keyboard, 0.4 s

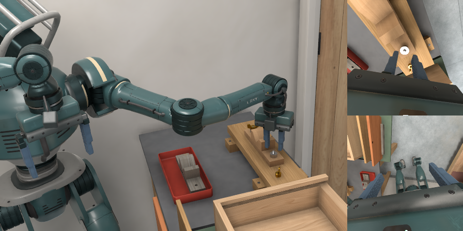R -279 455 709, 0 100 0, -82 0 -57, 110. L 242 748 1134, 0 100 0, 86 0 -51, 33. Base. Camera 882, -5 47 88, 99 11 0

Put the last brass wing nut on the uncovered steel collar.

L> a1 f11 s58 q5
